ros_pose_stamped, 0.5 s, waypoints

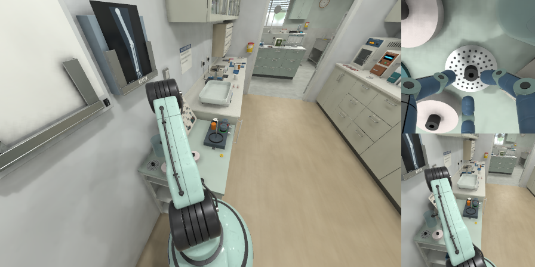R 144 -508 59, 0 1 -100, -8 -100 -1, 37, tips 0 -27 147, 23 13 146, -23 13 146. Base. Head -89 41. Camera -29 125 774, 1 -75 -66, -100 -2 0
pose: {position: {x: 0.1444, y: -0.5083, z: 0.0589}, orientation: {x: -0.999, y: 0.040, z: 0.001, w: 0.007}}
gripper: {position: 0.0374}
thumb: {thumb_x: 0.0000, thumb_y: -0.0270, thumb_z: 0.1468}
index: {index_x: 0.0231, index_y: 0.0135, index_z: 0.1465}
middle: {middle_x: -0.0229, middle_y: 0.0132, middle_z: 0.1465}
base: {forward: 0.0000, left: 0.0000, turn_left: 0.000}
head: {pan: -1.555, tilt: 0.716}

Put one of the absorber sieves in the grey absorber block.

pose: {position: {x: 0.1432, y: -0.5072, z: 0.0438}, orientation: {x: -1.000, y: -0.015, z: 0.001, w: 0.004}}
gripper: {position: 0.0378}
thumb: {thumb_x: 0.0000, thumb_y: -0.0271, thumb_z: 0.1468}
index: {index_x: 0.0236, index_y: 0.0137, index_z: 0.1471}
middle: {middle_x: -0.0232, middle_y: 0.0133, middle_z: 0.1470}
base: {forward: -0.0005, left: 0.0004, turn_left: 0.000}
head: {pan: -1.553, tilt: 0.716}
